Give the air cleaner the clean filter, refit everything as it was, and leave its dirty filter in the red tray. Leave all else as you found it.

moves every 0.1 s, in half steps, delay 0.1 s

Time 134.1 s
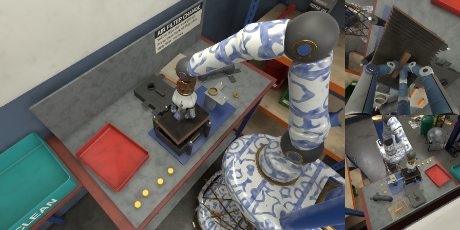C558 R514679365499600500439499579005t500483646i505505645m495505644e572567335

R494404497499536499500i474483476
R480428492500536500500
R463460484500536500500
R440496477500534500500
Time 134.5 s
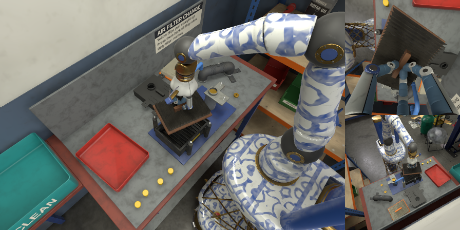C558 R509663363499600500463500593005t500483646i505505645m495505644e575565330

R424522470500534500500
R414534466500534500500
R411538464500536500500
R411540464500536503500
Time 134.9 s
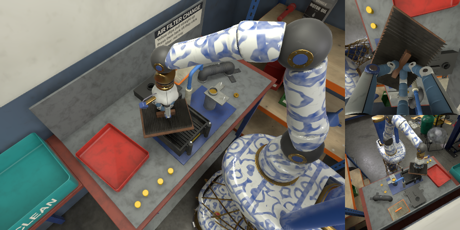C558 R491670356500600499489500599005t500483646i505505645m495505644e561571333

R411542464500536503500
R411540464500536503500
R409540462501536501500
R409540462501536501500
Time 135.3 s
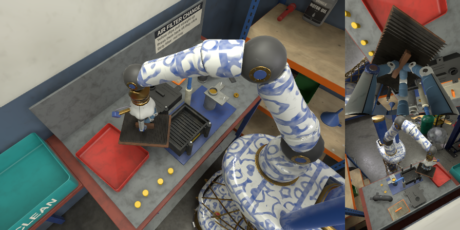C558 R472679348500600499517501599005t500483646i505505645m495505644e544582331

R411538464500534503500
R412538465500534503500
R412540462500536503500
R422544466500536503500
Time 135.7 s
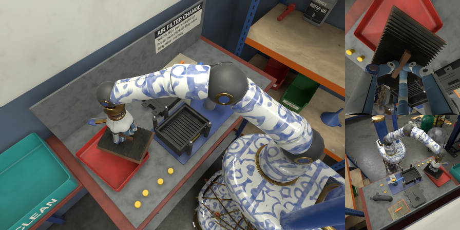C558 R453687339499600499543501590005t500483646i505505645m495505644e529599327

R434546471500532503500
R457542485500526503500
R479538494500518503500
R493522499500510503500
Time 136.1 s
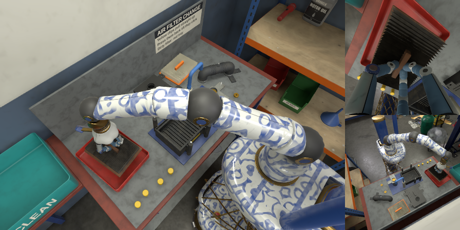C558 R442697335499600499560502580005t500483646i505505645m495505644e521613325

R500508500
hold
hold
hold
R500520500
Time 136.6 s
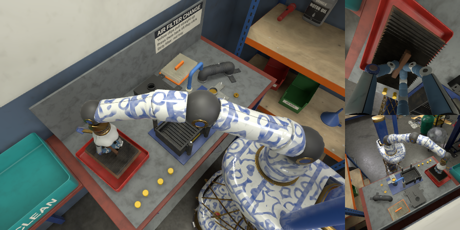C558 R442698335498600499561502579005t500483646i505505645m495505644e521613325

R501542499
R501552499500502500500
R501548499499502501500
R501540499
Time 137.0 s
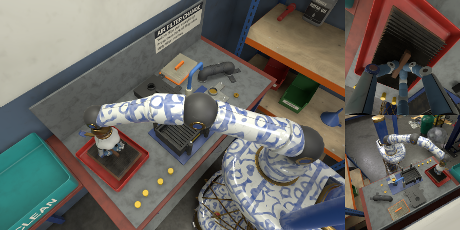C558 R442707335498600499562502578005t500483646i505505645m495505644e519617325

R500528500
R500514500500500500500
Ri474482476
hold
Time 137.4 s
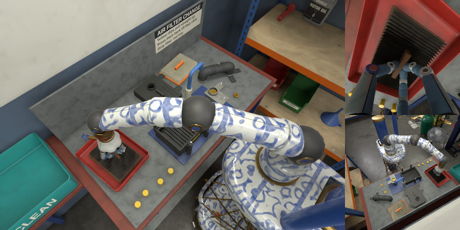C558 R442711335498600498562503578005t500484646i505505645m495506644e519619325

hold
R500504500
R500502500t500519490i479486483m519487485
Rt500507497i492495495m507495496
Rt500499500i501500500m499500500
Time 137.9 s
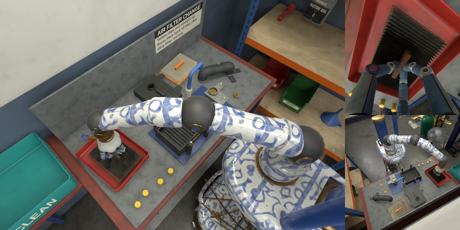C558 R442711335498600498562503578006t500483646i506506645m495506644e519619325

Rt500499500i501500500
Rt500498500i501500500m499501500
Rt500498500i501500500m498501500
Rt500494500i506503500m493503501
Rt500488500i517508500m486506501
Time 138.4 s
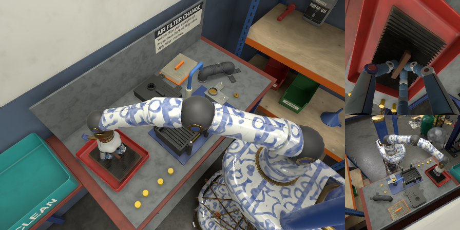C558 R442712335498600498562503578011t500480646i508507646m492508644e518619325

Rt500486500i518508500m486506502
Rt500488500i512505500
R501496501i505502501
R501480501t500502501i501500501m496501501
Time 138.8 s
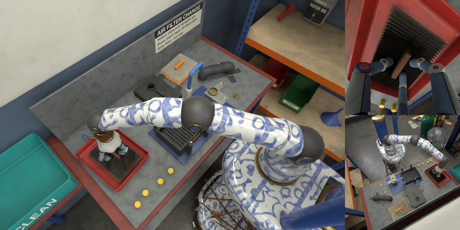C558 R442712335498600498562503578041t500466646i524514646m480513646e519619325

R500460500t500503501i500499501
R500440500t500504500
R500424500t500505500i499499500
R500410500t500506499i493496498m506496498
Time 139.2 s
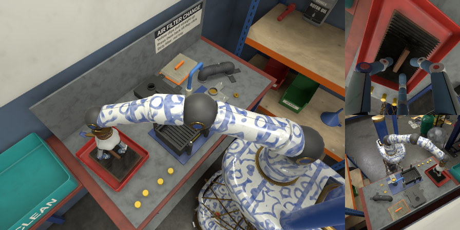C558 R442702335498600498562503578041t500468647i524514647m477514646e521613324

R501398499t500514495i483490492m517490492
R501398499t500501500i498499500m502499500
R501402499t500498501i506503502m494503502
R501424499i510506504
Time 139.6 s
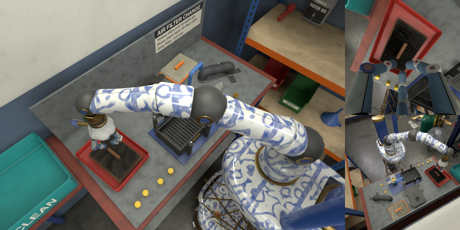C558 R442680335497600498562503578022t500477645i515509644m485509644e524606324

R500448500
R500474500
R500492500
hold
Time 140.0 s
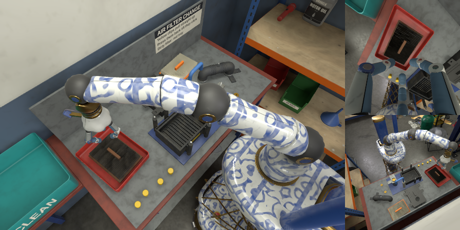C558 R442670335498600498562503578037t500473646i523513646m477513646e524605324

hold
B500499500
B500491500
R501500501 B500478500
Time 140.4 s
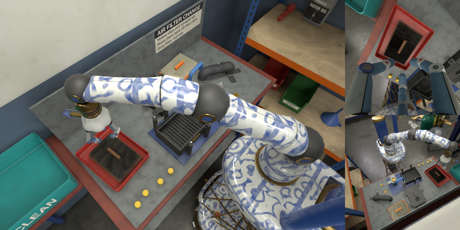C558 R443670335498600498562502578037t500473646i523513646m477513646e525606325

B500464500
B499454500
B499452500
B500456500
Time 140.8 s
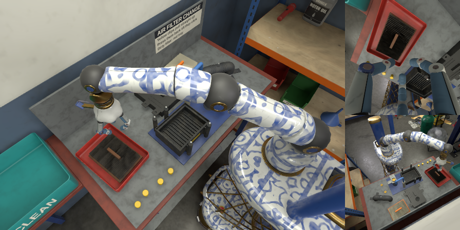C558 R454670347498600498562502578037t500473646i523513646m477513646e538606338

B500465500
B500480500
hold
hold
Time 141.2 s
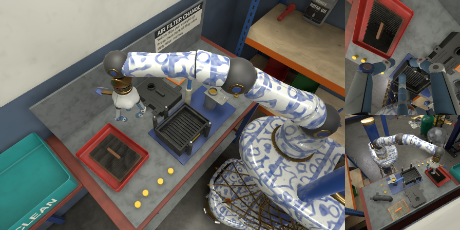C558 R464670356498600498562503578037t500473646i523513646m477513646e545605345

hold
hold
hold
hold
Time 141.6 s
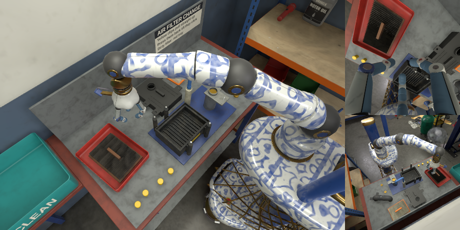C558 R463670356498600498562503578037t500473646i523513646m477513646e545605345

hold
hold
R511506521500492500500
R523512546503482500500
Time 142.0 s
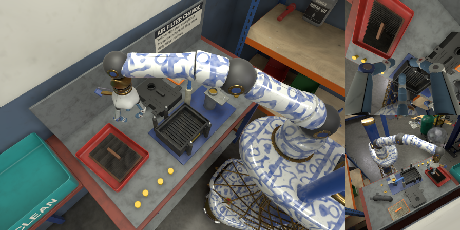C558 R464671357498600498560502580037t500473646i523513646m477513646e545605346

R534516570503474500500
R538522582503466500500
R543526589504464498500
R544526590504464498500
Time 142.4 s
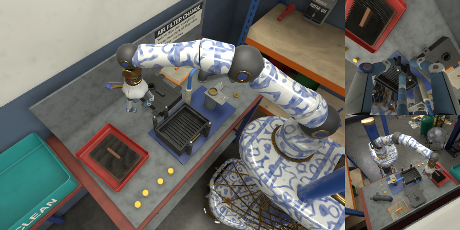C558 R472676374498600501540500592037t500473646i523513646m477513646e550599353

R546526589504464498500
R546524592504462498500
R546524592504462498500
R544526590504464498500
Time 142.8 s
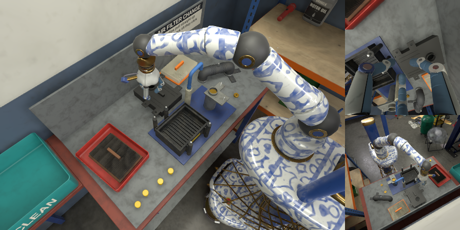C558 R481681394498600503512497599037t500473646i523513646m477513646e555597363

R544526590506464500500
R544526590504464501500
R546526592503462500500
R546526592504462498500
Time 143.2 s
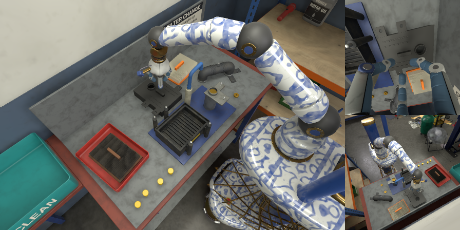C558 R491687414496600506484494599037t500473646i523513646m477513646e560598373

R544526590506462500500
R544526590506462500500
R544526590504464498500
R546526592504464498500
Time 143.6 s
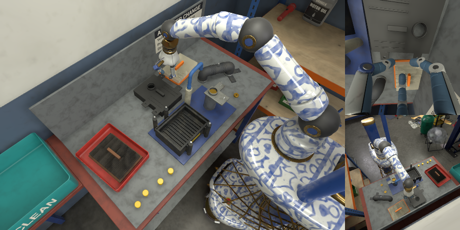C558 R500693435495600508457490590037t500473646i523513646m477513646e565602384

R546526589503464500500
R544526588504464501500
R543526589506464500500
R540524581506466500500
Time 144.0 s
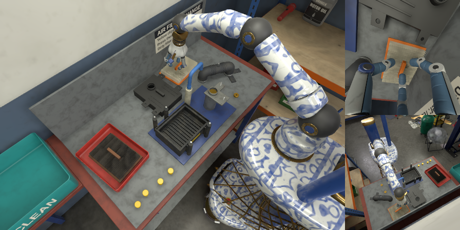C558 R510699455492599510434488574037t500473646i523513646m477513646e570611395

R531518564503472500500
R521512545503480500500
R511508524503490500500
R503502508
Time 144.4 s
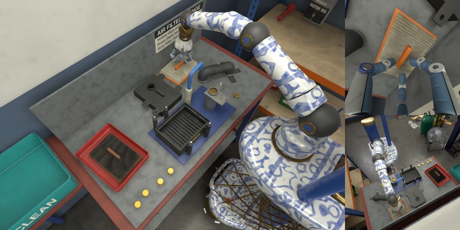C558 R515702466491599510423486563037t500473646i523513646m477513646e573618401

hold
R501500499500500500500
hold
R500498500
hold
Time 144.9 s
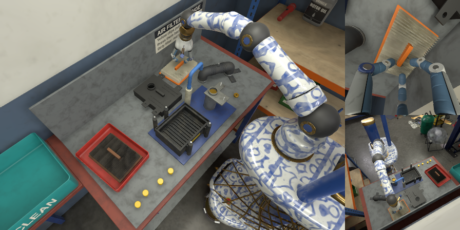C558 R515702466491599510423486563037t500473646i523513646m477513646e573618401

hold
R489506498503500503500
R479514497504500504500
R479524497504500504500
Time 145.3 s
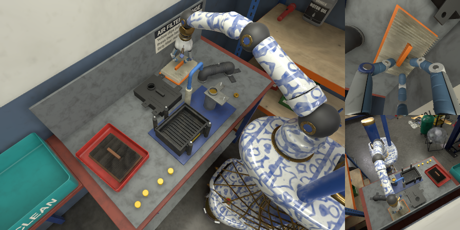C558 R513703465490599512424485563037t500473646i523513646m477513646e572619401

R486528498504500504500
R493528499
R497524500
R500514500
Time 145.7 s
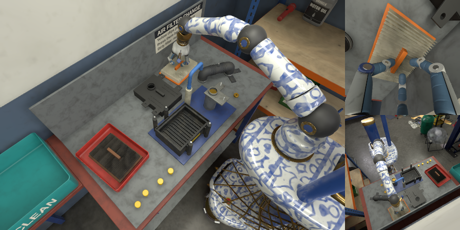C558 R511709465488598514424482562037t500473646i523513646m477513646e571621401

hold
hold
R500500500t500502500i498499500m502499500
Rt500504500i496498500m504498500
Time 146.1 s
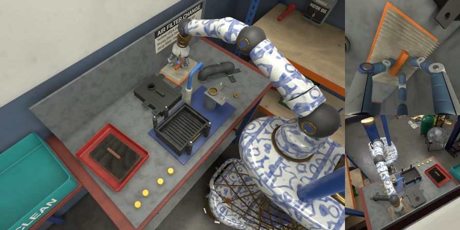C558 R511710465487598514424482562037t500473646i523513646m477513646e571621401

Rt500504500
Rt500504500i496498500m504498500
Rt500504500i496498500m504498500
Rt500504500i496498500m504498500
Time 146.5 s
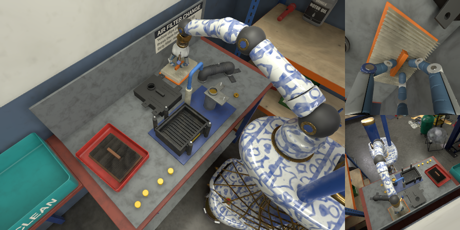C558 R510710465487598514424482562028t500478646i519511646m481511646e571621401

Rt500504500i496498500m504498500
Rt500499500i496497500m504498500
Ri496497500m504498500
Ri496497500m504498500
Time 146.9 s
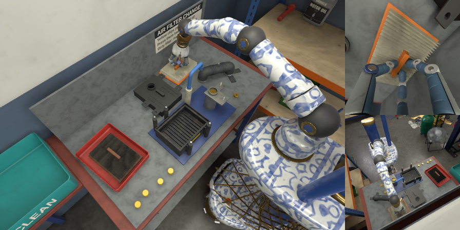C558 R510710465487598514424482562020t500480647i515509647m485509647e571621401

Ri496498500m504498500
Ri496498500m504498500
Ri495497500m504497500
Ri495497500m504497500
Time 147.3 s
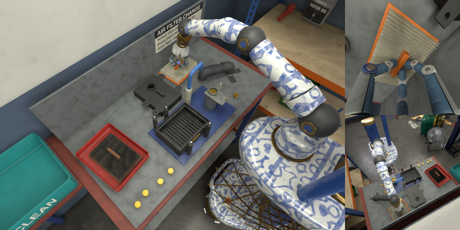C558 R510710465487598514424482562015t500478647i511507647m489507647e571621401

Ri495497499m505497500
Ri495496499m505497500
Rt500501500i498498499m502499499
Rt500511496i486492491m513493491
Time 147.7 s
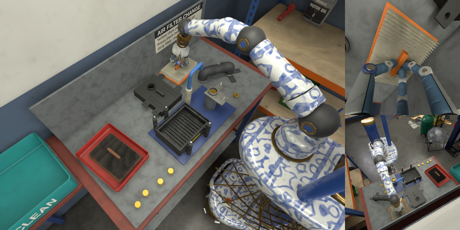C558 R510710465487598514424482562009t500478647i507504647m493504648e571621401

Rt500521490i476486480m524486480
Rt500526485i469482471m530483472
Ri470483473m529484474
Rt500525486
hold
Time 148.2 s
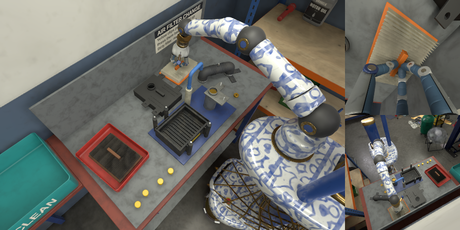C558 R510710465487598514424481562003t500481646i505502645m495502645e571621401

hold
R500478500
R500452500
R501424499
